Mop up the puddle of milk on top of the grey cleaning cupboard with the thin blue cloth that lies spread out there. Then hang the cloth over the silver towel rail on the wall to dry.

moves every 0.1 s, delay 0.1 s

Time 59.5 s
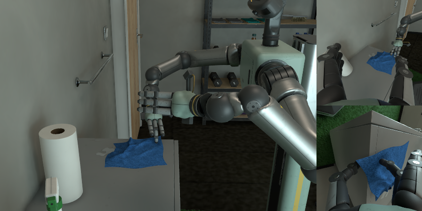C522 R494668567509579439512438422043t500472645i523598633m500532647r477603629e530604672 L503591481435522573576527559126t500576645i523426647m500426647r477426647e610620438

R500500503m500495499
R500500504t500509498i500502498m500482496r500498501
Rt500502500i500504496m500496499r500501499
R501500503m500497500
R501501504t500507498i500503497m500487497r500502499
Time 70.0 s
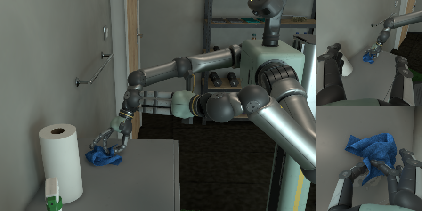C522 R452662532462584461410457495000t500493644i523577645m500509645r477578645e524599618 L503591481435522573576527559126t500576645i523426647m500426647r477426647e610620438

R522500518
R514501524t500511495m500485493
R505500527t500510496m500486494
R496501527
R488501525
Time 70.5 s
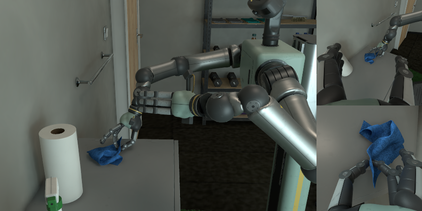C522 R459662543462584461410457495000t500493644i523577645m500509645r477578645e523602634 L503591481435522573576527559126t500576645i523426647m500426647r477426647e610619438

R481501518
R476500512t500510495
R474500502
R474500494
R479500484
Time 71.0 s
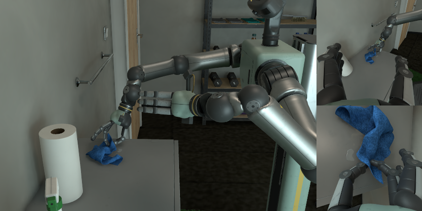C522 R446662548463584461410458495000t500493644i523577645m500509645r477578645e522601634 L503591481435522573576527560126t500576645i523426647m500426647r477426647e610620438

R486500479t500511495m500484493
R495500476t500513493m500480490
R502500475t500510495m500485493
R511500477
R519500480
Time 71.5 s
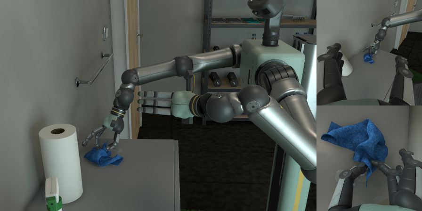C522 R442662535463584461410458495000t500493644i523577645m500509645r477578645e525597614 L503591481435522573576527560126t500576645i523426647m500426647r477426647e610620438

R525501489e497503510
R528500496
R527499506
R525500513
R519501521t500511495m500484493
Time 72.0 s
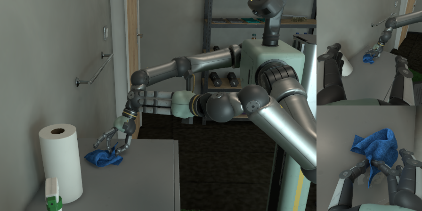C522 R455661533462584461410457496000t500493644i523577645m500509645r477578645e524600621 L503591481435522573576527559126t500576645i523426647m500426647r477426647e610619438

R512500525t500510495m500485493
R502500527t500512494m500482492
R493501526t500510495m500485493
R484501521
R478500515
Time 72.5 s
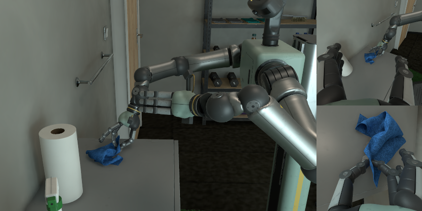C522 R456662546462584461410457495000t500493644i523577645m500509645r477578645e523603636 L503591481435522573576527559126t500576645i523426647m500426647r477426647e610619438

R476500505e498489484
R475500496
R479500487t500511495m500484493
R486501480
R496500476t500513493m500480490
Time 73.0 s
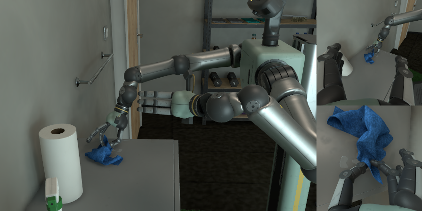C522 R444662543463584460409458495000t500493644i523577645m500509645r477578645e523599627 L503591481435522573576527560126t500576645i523426647m500426647r477426647e610619438

R506500475t500510495m500485493
R515500480
R522500487
R526500498
R526500508
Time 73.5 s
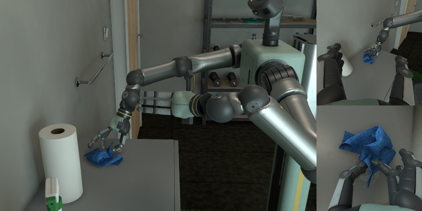C522 R450662533462584461410457495000t500493644i523577645m500509645r477578645e524599618 L503591481435522573576527559126t500576645i523426647m500426647r477426647e610619438

R521500518t500511495m500484493e497504530
R513500524
R501500526t500510495m500485493
R490501523
R481501515
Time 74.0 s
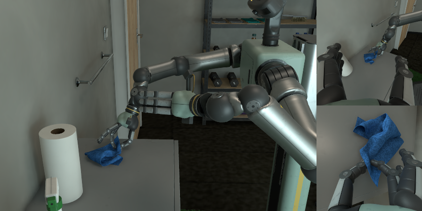C522 R455662544462584461410457496000t500493644i523577645m500509646r477578645e523602634 L503591481435522573576527559126t500576645i523426647m500426647r477426647e610619438

R477500507
R480500500
R485500497
R493500498
hold
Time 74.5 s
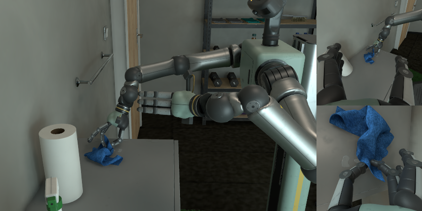C522 R445662545463584461410457495000t500493644i523577645m500509646r477578645e523599628 L503591481435522573576527560126t500576645i523426647m500426647r477426647e610619438

R501500501
hold
hold
hold
hold
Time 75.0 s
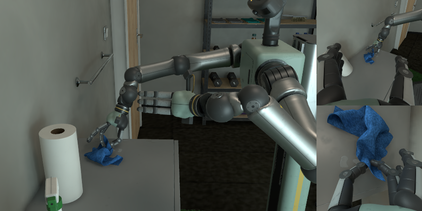C522 R445662545462584461410457495000t500493644i523577645m500509646r477578645e523599627 L503591481435522573576527559126t500576645i523426647m500426647r477426647e610619438

hold
hold
hold
hold
hold
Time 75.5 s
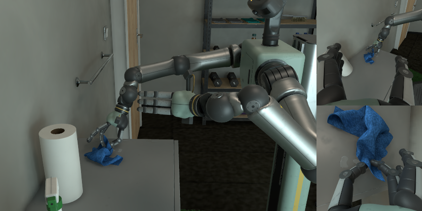C522 R445662545462584461410457495000t500493644i523577645m500509646r477578645e523599627 L503591481435522573576527559126t500576645i523426647m500426647r477426647e610619438

hold
hold
hold
hold
hold
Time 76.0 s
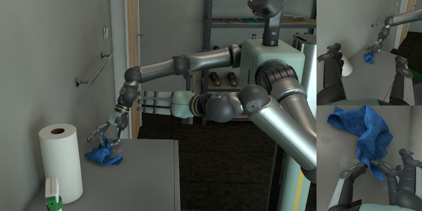C522 R445662545462584461410457495000t500493644i523577645m500509646r477578645e523599627 L503591481435522573576527559126t500576645i523426647m500426647r477426647e610619438

R502500510
R503500519
R504501524
R504501524
R505500524e501499523
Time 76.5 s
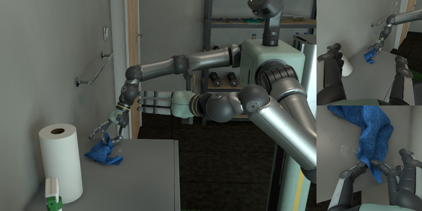C522 R445662552462584461410457495000t500493644i523577645m500509646r477578645e522601634 L503591481435522573576527559126t500576645i523426647m500426647r477426647e610619438

R508500523
R512500522
R517500519
R520500513
R523501508
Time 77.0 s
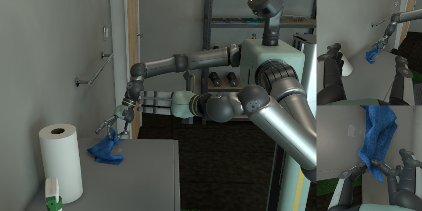C522 R451661563462584461410457495000t500493644i523577645m500509646r477578645e524602649 L503591481435522573576527559126t500576645i523426647m500426647r477426647e611619438

R525500502
R524500497
R523501492e500500501
R520500488
R514499483
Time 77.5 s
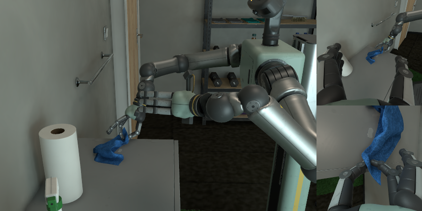C522 R463662562462584461410457495000t500493644i523577645m500509646r477578645e525605656 L503591481435522573576527559126t500576645i523426647m500426647r477426647e610619438

R507500480
R496501481
R487501484
R481500489
R479500494
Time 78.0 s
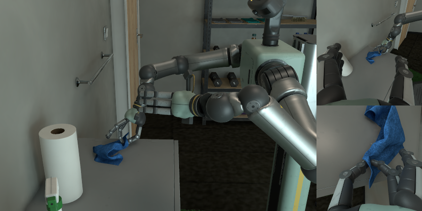C522 R462662553462584461410457495000t500493644i523577645m500509646r477578645e524604647 L503591481435522573576527560126t500576645i523426647m500426647r477426647e610619438

R478500500
R478500504
R479500509
R482501514
R488501520
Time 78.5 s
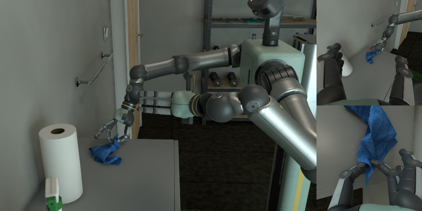C522 R450662553463584461410457495000t500493644i523577645m500509646r477578645e523602640 L503591481435522573576527560126t500576645i523426647m500426647r477426647e610619438

R496500523e501497515
R507500521e502498521
R515500517
R521500512
R524500508
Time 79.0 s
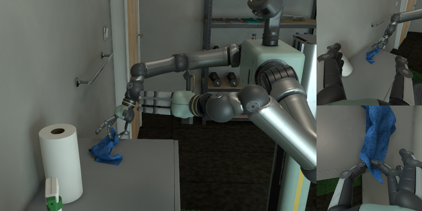C522 R451662563462584461410457496000t500493644i523577645m500509646r477578645e523602649 L503591481435522573576527559126t500576645i523426647m500426647r477426647e610620438

R525501502
R524500497
R522499492
R520500488
R514501482
